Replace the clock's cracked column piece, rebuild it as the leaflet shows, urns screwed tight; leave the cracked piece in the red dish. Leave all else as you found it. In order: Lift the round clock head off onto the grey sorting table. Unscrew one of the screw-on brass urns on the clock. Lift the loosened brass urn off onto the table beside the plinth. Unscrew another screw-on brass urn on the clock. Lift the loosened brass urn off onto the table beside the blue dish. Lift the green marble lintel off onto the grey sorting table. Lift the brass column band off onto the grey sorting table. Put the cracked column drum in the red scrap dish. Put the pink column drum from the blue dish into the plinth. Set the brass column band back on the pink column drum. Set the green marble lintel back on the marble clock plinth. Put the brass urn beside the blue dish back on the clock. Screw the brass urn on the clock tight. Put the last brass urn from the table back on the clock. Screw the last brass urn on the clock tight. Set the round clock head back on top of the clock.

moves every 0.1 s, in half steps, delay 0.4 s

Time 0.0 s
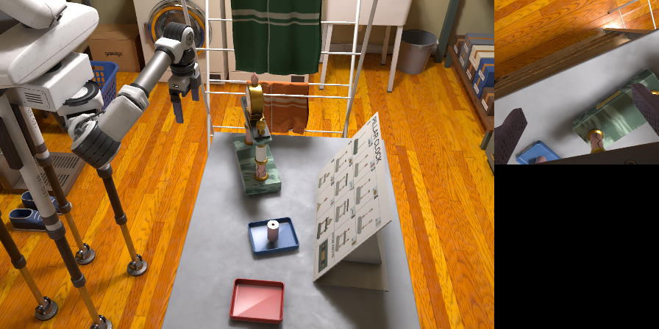C541 R453691526499600500529500596110e409663453

hold
R500496500
R500484500e500484500
R500470500e500468500
R500458500e500458500
R500448500e500454503
R500452500e500456503
R500458500e500460500
R500462500e500460500
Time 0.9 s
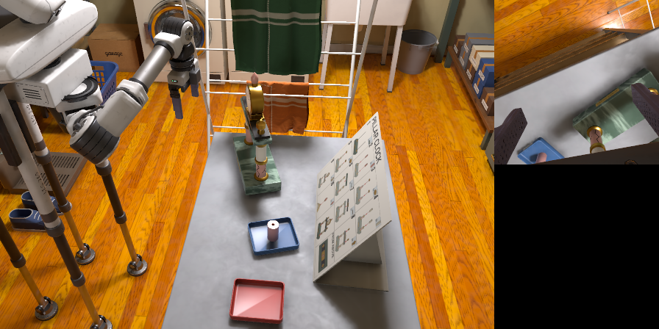C541 R453685526499600500529500596110e409658453

R500458500e500458500
R500460500e500458500
R500460500e500460500
R500462500e500462500
R500462500e500462500
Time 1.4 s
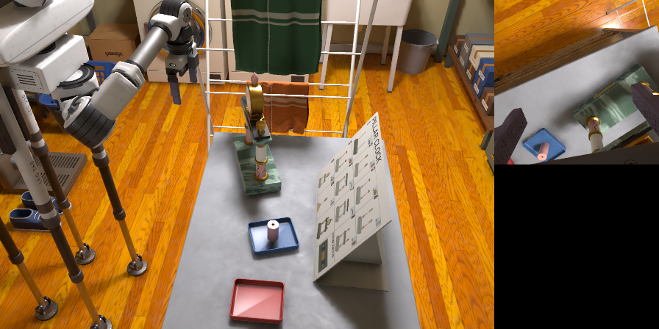C541 R453672526499600500529500596110e409646453

R500464500e501462498
R500474500e500466497
hold
hold
hold
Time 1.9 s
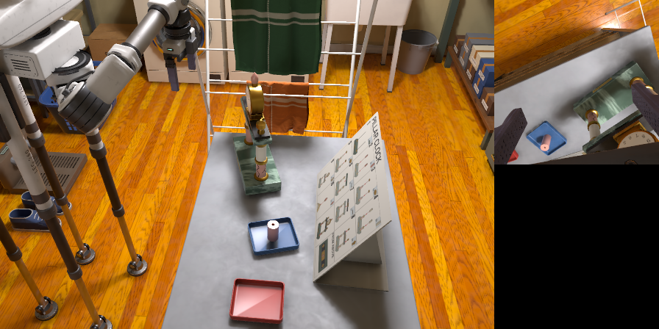C541 R453662526499600500529500596110e409636453

hold
hold
R507498500502504501500
R518500499500512503500
R534500498502520507500
R547498498504528508500
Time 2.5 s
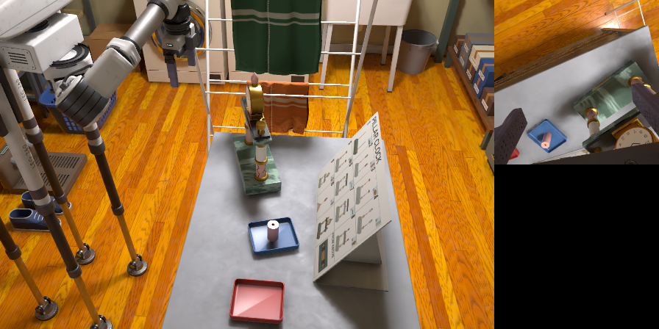C541 R453661526499600500529500596110e409633453

R554496498504532508500
R556494500506534509500
R557492501506536509500
R558492499507536508500
R558490499508534506500
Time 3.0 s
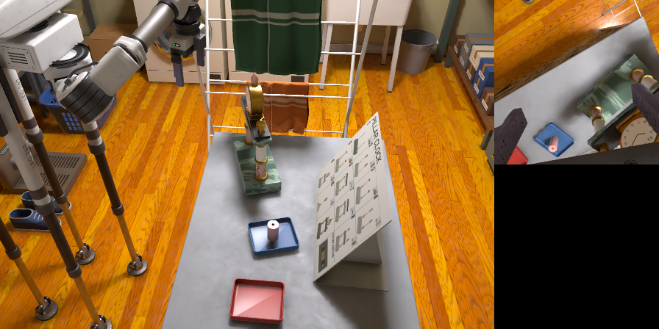C541 R461660525494600503545500589110e413631456

R558490499508534506500
R557492501508534506500
R557494501508534506500
R560496500508534506500e524496521
R560500500509534504500e521496519
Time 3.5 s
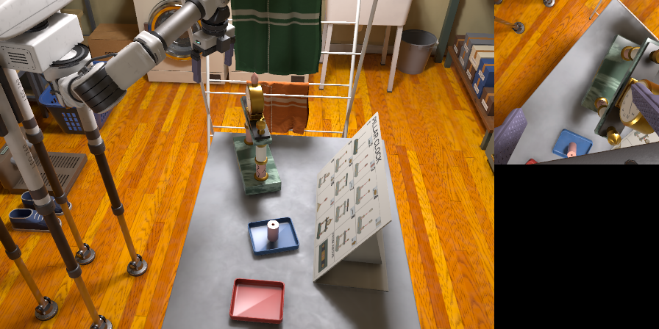C541 R477658525489599512571500570110e420629462

R560508500510534503500
R557516501510534503500
R552524502510534503500
R543530500509532502500
R528528499507524500500
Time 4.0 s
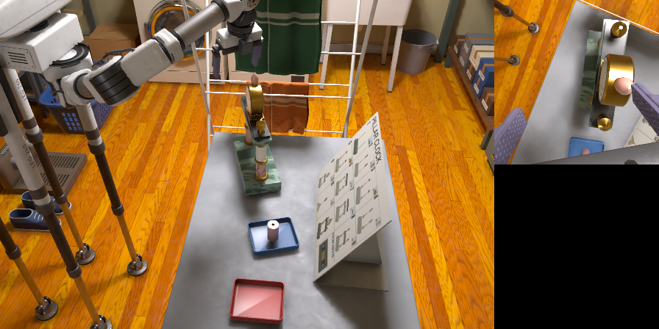C541 R493657525488597523590500544110e427629467

R516520499504516501500
R507510500
hold
hold
hold
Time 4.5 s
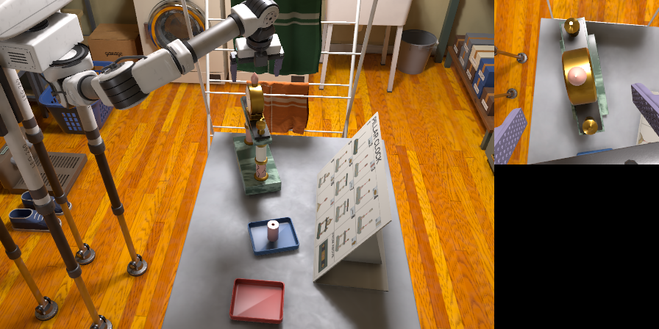C541 R504664525494594533598500518110e429633467

R499512504500500500460
R498526509500500500460
R496544515500500500460
R494554518
R495558519501498498500
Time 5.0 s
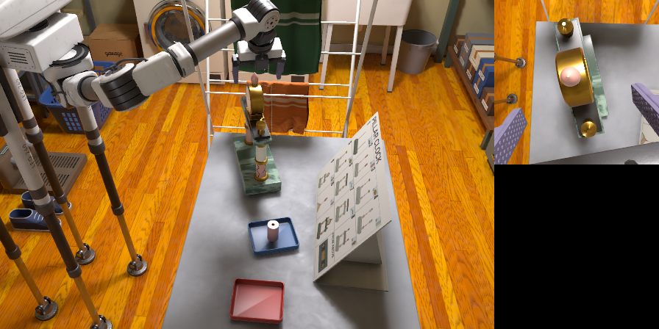C541 R504665525494594534599500516110e430634466

R498556519501498498473
R498546516500500500500
R499532512
R500516507
hold
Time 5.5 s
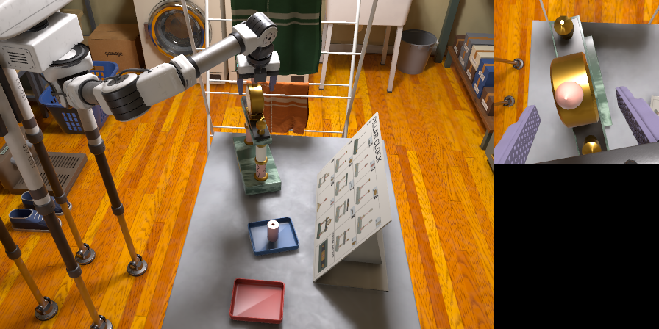C541 R503679530494594534599500517068e430640464

hold
R498500499500500500460
R498500499500500500460
R500500500500500500460
hold
R500500500500500500460
R500500500500500500460
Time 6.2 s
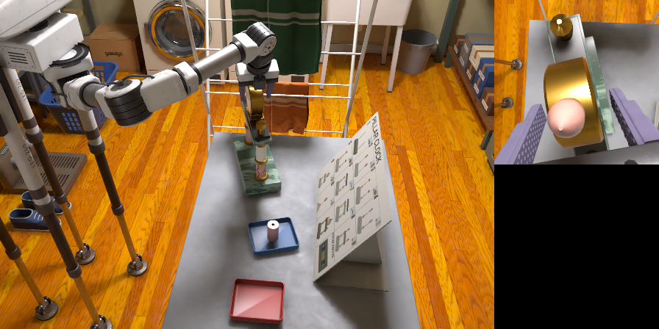C541 R503684532494594534599500517068e431642464

R501500498500500500460
hold
hold
hold
R500494500
R500488500
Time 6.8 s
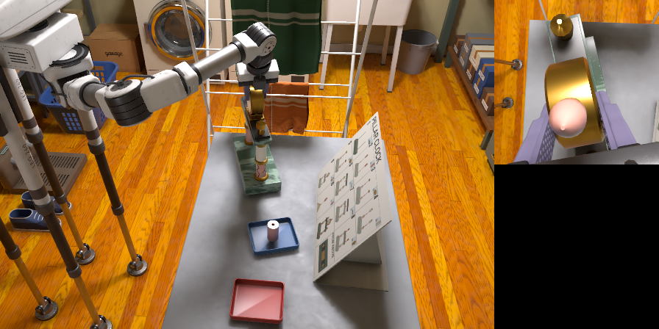C541 R503684532494594534599500517040e431642464

R500478500
R500472500
R500472500
R500480500
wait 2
R500496500
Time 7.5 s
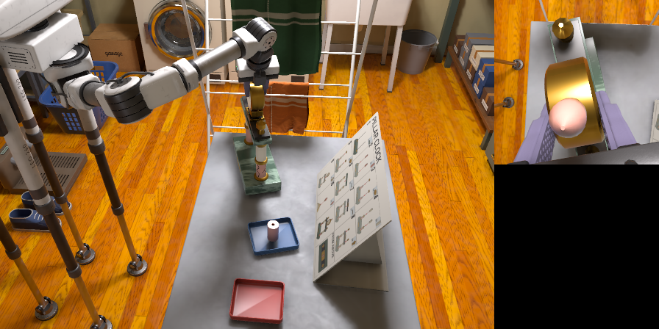C541 R503679532494594534599500517040e431640464

Re496490502
hold
hold
R501486498500502500500
R508478499500504500500
R530480493501510498500
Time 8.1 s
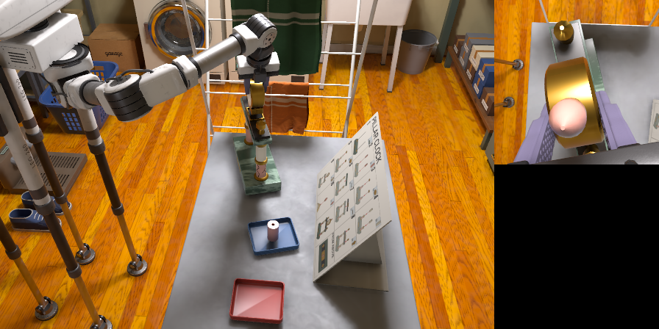C541 R503678532494594533599500517040e430638465

R558492484500516500500
R578510467502522501500
R586526453502526501500
R577542438501530498500
R563550427500530497500
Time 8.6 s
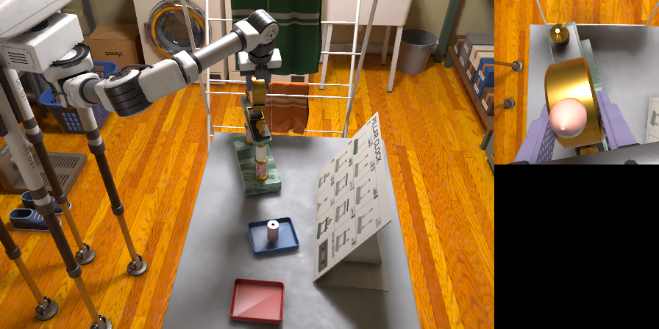C541 R508675530496594534599500512040e433637468

R545560421498530499500
R531566420500528500500
R515574421500528500500
R505578424500528500500
R497584432500530500500
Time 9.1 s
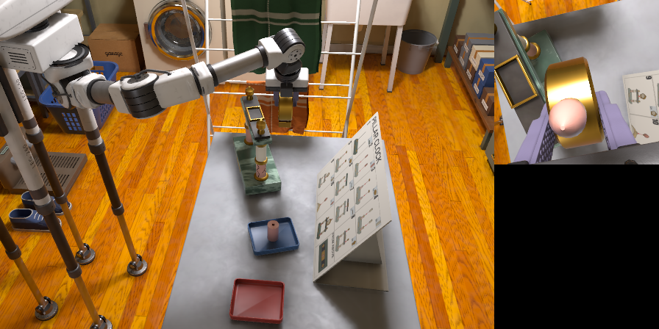C541 R528685515505594534599500487040e438645470

R491590443500530500500
R490596454500528500500
R491598466501526498500
R493590480501522498500e486532482
R496580489500518500500
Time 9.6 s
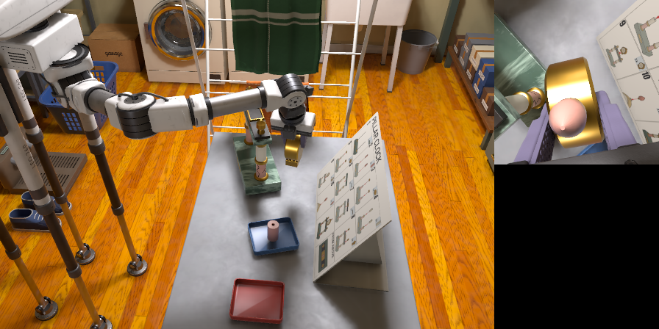C541 R530707496513594531592500461040e432655461

R498560496500510500500
R498546499500504500500
R501530498
R500520500
R499508502
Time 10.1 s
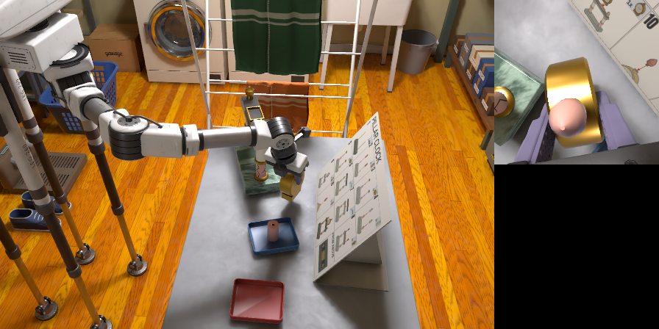C541 R528732489520594528582500443040e428664457

hold
hold
R499502502
R499502502500500500528
hold
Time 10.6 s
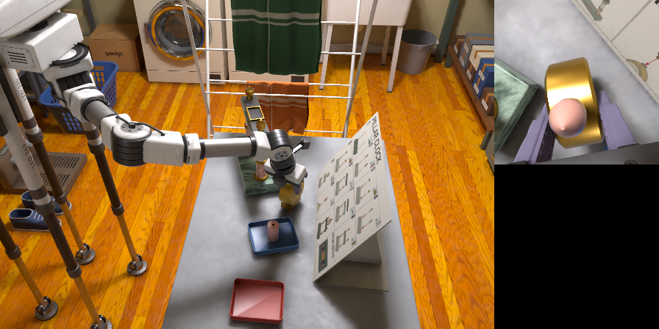C541 R529737489520594528582499442040e429666457

hold
hold
hold
hold
hold
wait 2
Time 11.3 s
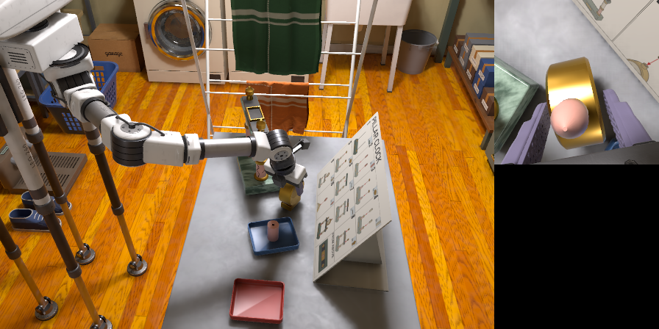C541 R528738489520594528582500442068e429666457

hold
R496486495
R494470491
R489450484
R486434482
R488422483499506502500
R492418491496514505482
R502412511494522505500
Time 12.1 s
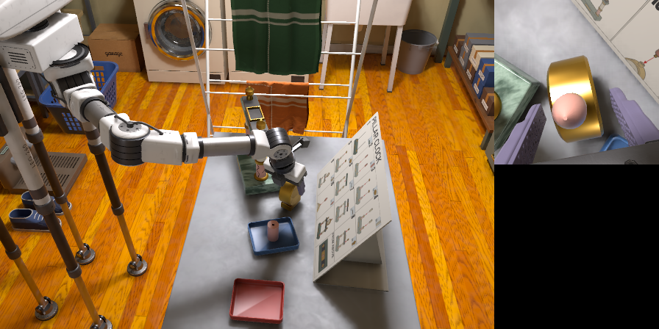C541 R528733488520594528582499442068e427663455

R511408536492528507500
R512412554494530508500
R510420566494530508500
R506428575493530510500e529448547
R500434583493530510500e532466544
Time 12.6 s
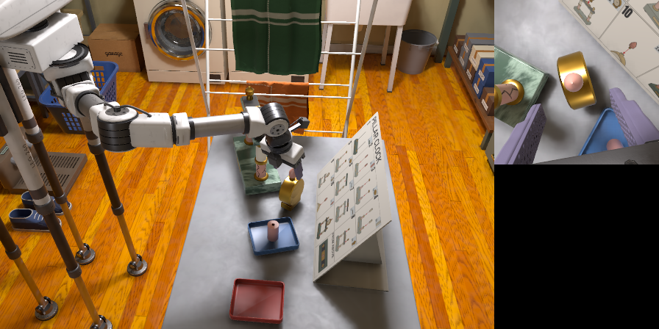C541 R526712487521595522574499432054e426648457

R490444588494530508500e531488536
R479452590496532509500e530500530
R469460590497532510500e528504529
R460468592497530510500e525498529
R448476591497530510500e520488530
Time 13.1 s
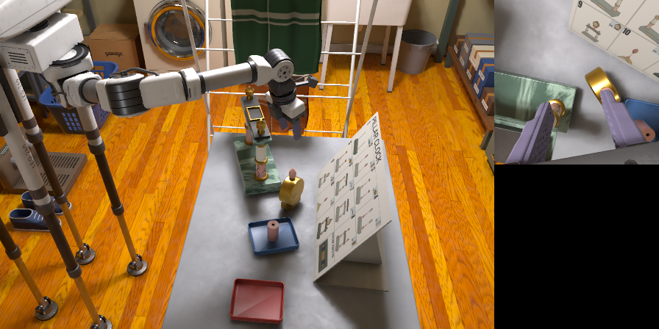C541 R527692506518598510552500415050e433637468

R440480588497530510500e521498526
R436484584497530510500e518496526
R434486583499530512500
R437480580499530512500
R444476573500526510500
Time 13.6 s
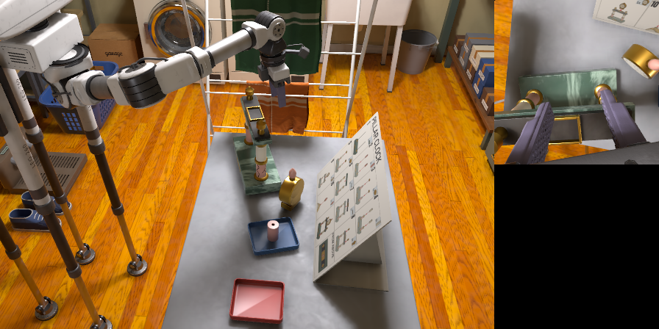C541 R517683531511599503525500403050e439636476

R462480554501520508500
R479484534501512506500
R492490517500506503500
R498496506
hold
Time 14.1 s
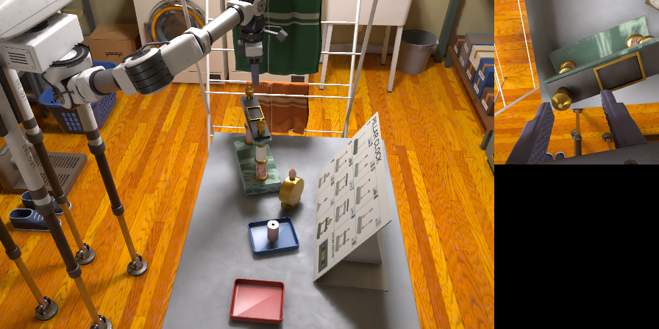C541 R501677552502600500500500400050e442631484

hold
R500516500500502500500
R500532500502504501500
R498552499502506501500
R498566499500506500500
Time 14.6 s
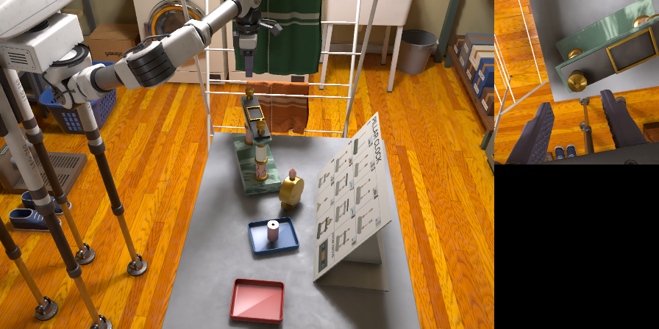C541 R499676555500600500495500400050e443630485

R499570502500504500500
R499568502
R500554500
R500538500
R500520500
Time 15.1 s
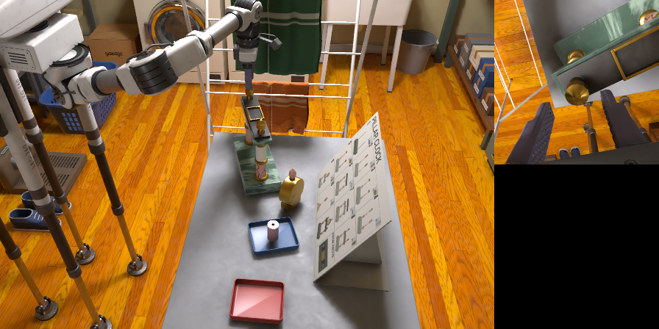C541 R499690555500600500491500400050e444635483

hold
hold
R500500500500500500460
R500500500500500500460
R500500500500500500460
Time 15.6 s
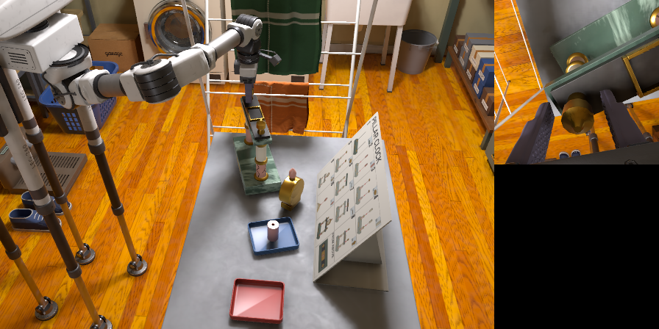C541 R499699555500600500491500400050e445639482

hold
R500500500500500500466
hold
hold
hold
hold
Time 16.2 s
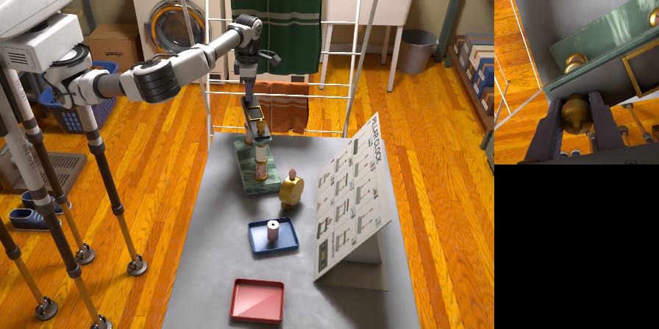C541 R499699555500600500491500400027e445639482

hold
R499500502500454500500
R499500502500410500500
R500500500500390500500
R500500500500388500500
R500500503501390498500
R500500503501390498500
R499500502501390498500
R500500500500390500500
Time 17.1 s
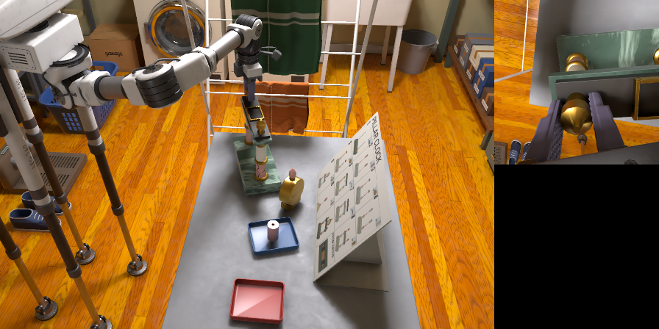C541 R499699555499600500551500414027e446644481

R500500500500390500500
R499500502500390500500
R499500502501390498500
R499500502501390498500
R499500502500390500500
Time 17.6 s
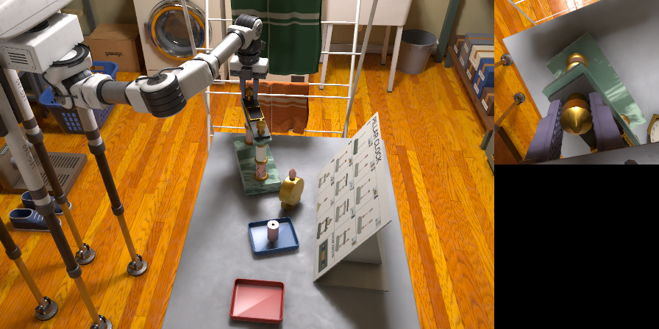C541 R499699555499600500600501499027e448649481

R500500500500390500500
R500500500501390498500
R499500502501390498500e500498500
R499500502501390498500e497490498
R499500502502390501500
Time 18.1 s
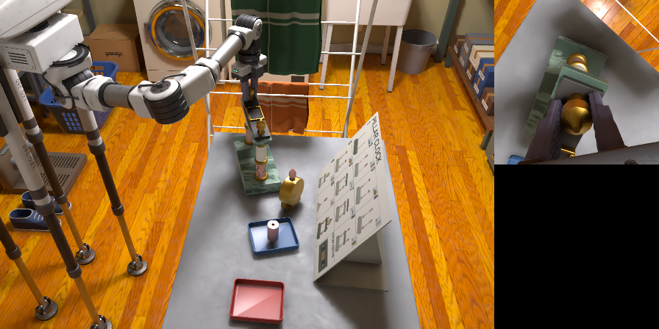C541 R499698555499600500554500584027e449654481

R500500500502390501500
R500500500503396500510
R500502500503434500500
hold
R498502499500496500500
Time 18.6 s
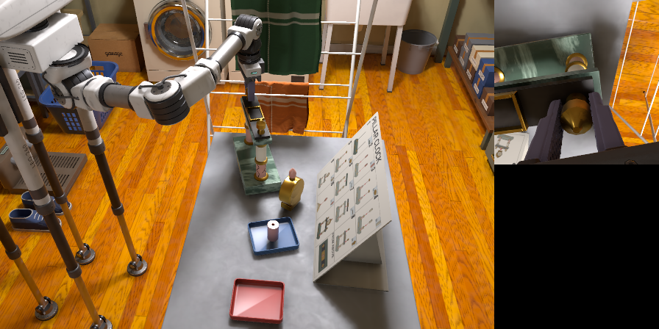C541 R499698555499600500456500590027e449654481

hold
hold
hold
hold
R500500503
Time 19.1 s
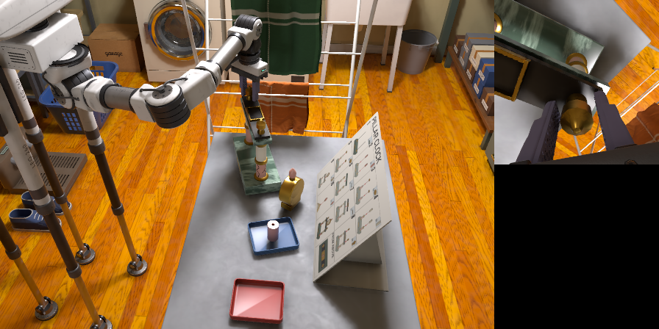C541 R499699555500600500425500566037e449656480

R502500504502508501500
R500500503500546500500
R499500502500586500500
R500498500500604500500
R501498498499608502500
R500500500499608502500
R499500502500608500500
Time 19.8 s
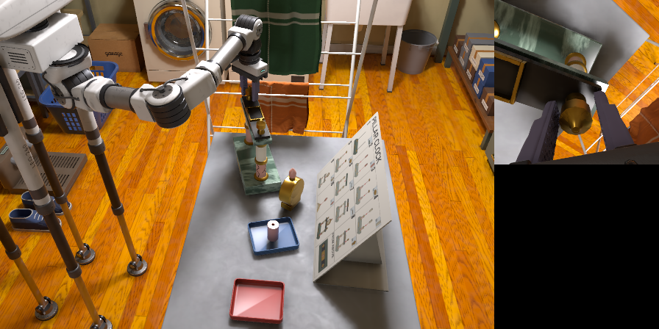C541 R499699555500600500442500581037e449654481

R500500500500608500500
R500500500500608500500
R500500500500608500500
R500500500500608500500
R500500500500610500500
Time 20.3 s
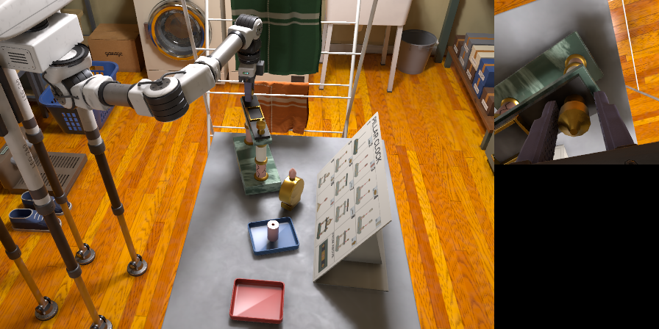C541 R499699555500600500537500593037e448650481

R500498500500610500500
R500500500500608500500
R500500500500608500500
R500500500500608500500
R500498500500608500500
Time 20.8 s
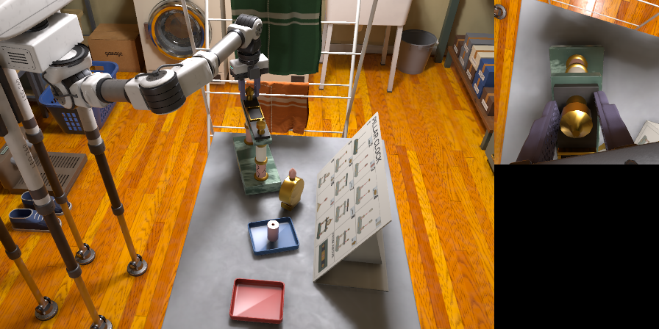C541 R499699555499600500598501518037e447644481

R500500500500608500500e500500500
R500500500500608500500e502510497
R500502500500608500500
R500500500500608500500e500500500
R500498500500608500500e501506498
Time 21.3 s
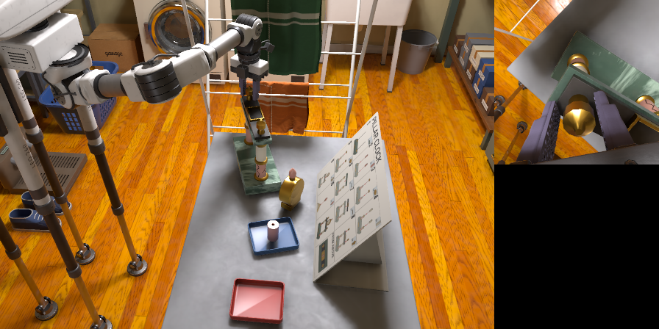C541 R499698555500600500568500427037e445639482

R500500500500610500500
R500500500500610500500e502500501
R499500502500608500500
R500502500502608501500e500498503
R501500498499602502500e503510500
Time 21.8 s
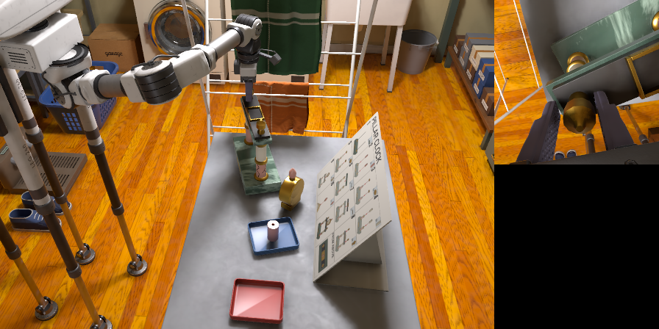C541 R499699555500600500475500403037e445639482

R500498500499564502500
R500500500500522500500
R500500500
R500500500500500500463
hold
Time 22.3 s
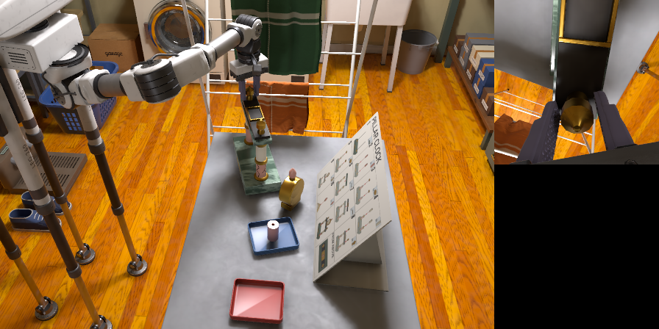C541 R499699555499600500407499464037e446640482

hold
hold
R503500500500492500500
R503500500500456500500
R503500500501416498500
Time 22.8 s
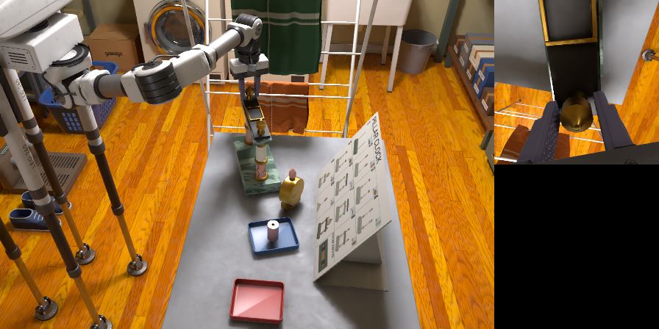C541 R498699555499600500405499468027e445640482

R503500500501394498500
R503500500501390498500e508530496
R504500501501390498500
R504500501501390498500
R506500502503390500500
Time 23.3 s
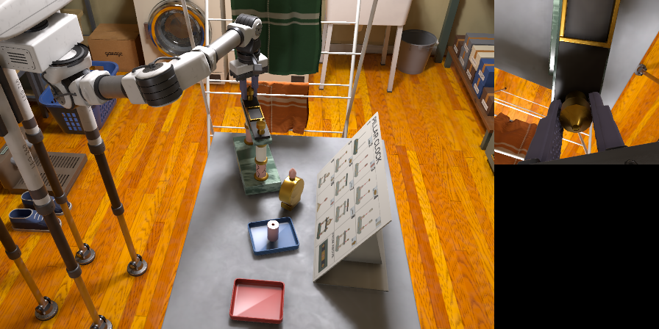C541 R498698555499600500426499433027e446643481

R505500504503390500500
R505502504503390500500
R505502504503390500500
R505502506503390500500
R505502506503390500500
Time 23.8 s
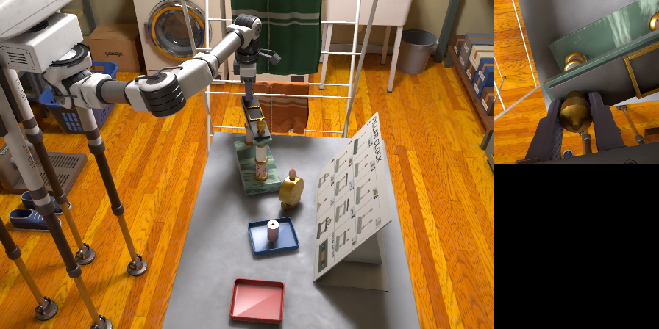C541 R498698555499600500517500401027e448649481

R502502507503388500500e508526503
R502502507502388501500
R501502508502388501500e504502505
R501502508502390501500e497486500
R498502509502390501500
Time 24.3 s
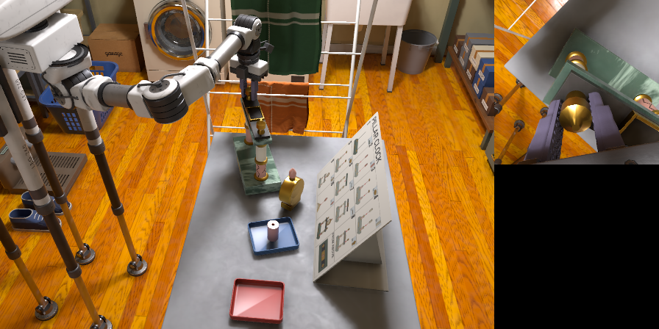C541 R498698554500600499592500461027e449654480

R498502509502390501500
R497502508502388501500
R497502508502388501500
R497502508502388501500e499488502
R495502506502388501500e497484500
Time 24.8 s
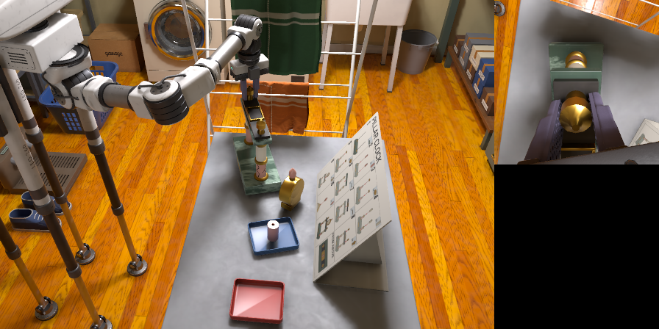C541 R499698554500600500582500557027e449654480

R495502506502390501500e502504501
R495502504500390500500
R495502504500390500500
R496502502500396500510
R496502502500434500500
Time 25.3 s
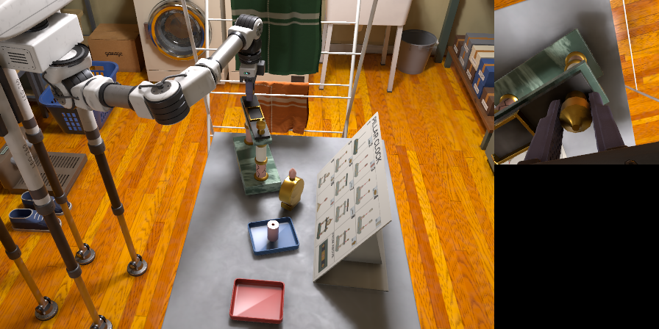C541 R499698555500600500495500600027e449654481

R496502499500474500500
hold
hold
hold
hold
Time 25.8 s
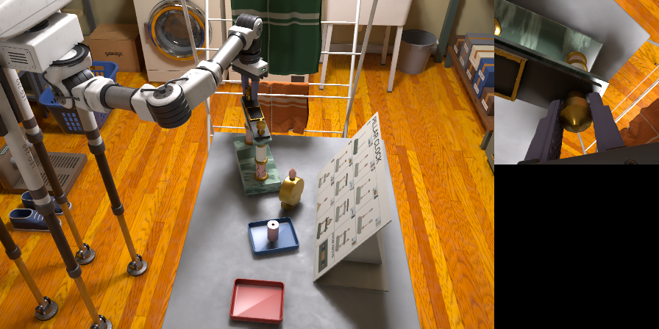C541 R499698556500600500426500567030e450656481

hold
R502500501500544500500
R502500501500590500500
R499500502500608500500
R497500500502608501500
R500500500502608501500
R501500498499608502500
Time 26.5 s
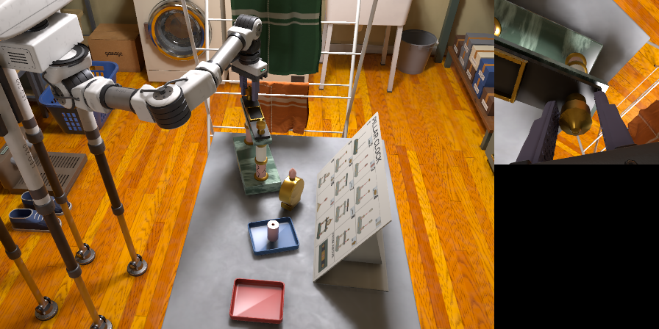C541 R499698555500600500441500581037e449655481

R500500500499608502500
R500500500500608500500
R500500500500608500500
R500500500500608500500
R500500500500610500500
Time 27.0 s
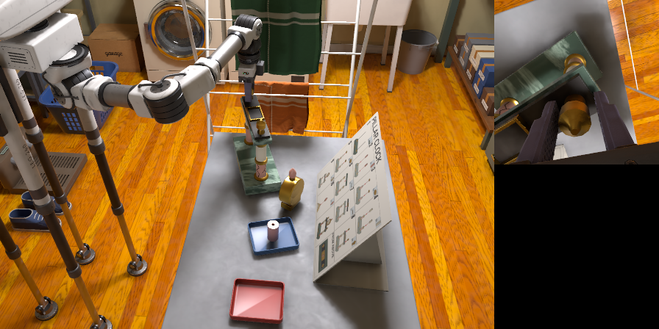C541 R499699555499600500537500593037e448651481

R500500500500610500500
R500498500500608500500
R500500500500608500500
R500500500500608500500
R500500500500608500500
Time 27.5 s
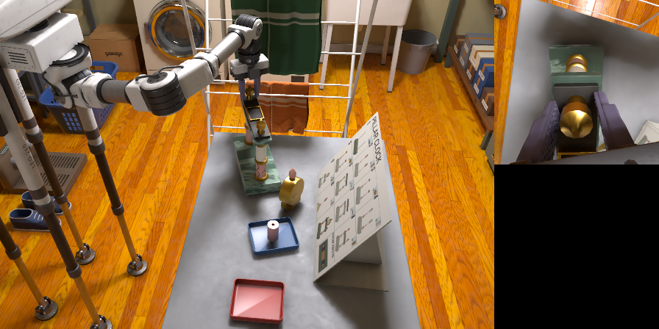C541 R499699555500600500598500518037e447645481

R499498502500608500500
R500500500500608500500e500500500
R500500500500608500500e504512498
R502502501502608501500
R500500500500608500500e499496502
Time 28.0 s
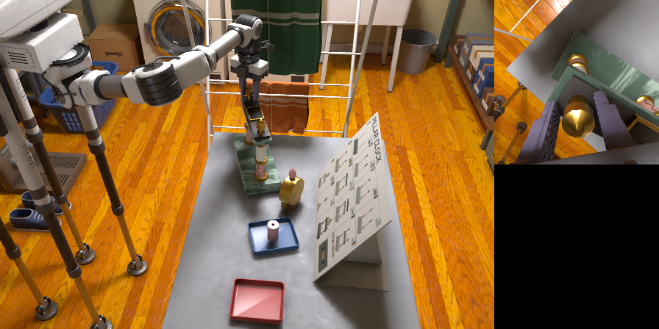C541 R499699555500600500568500427037e445638482

R500498500500610500500e500502500
R500500500500610500500
R500500500499608502500e500496503
R500500500499608502500e503508500
R500500500500602500500
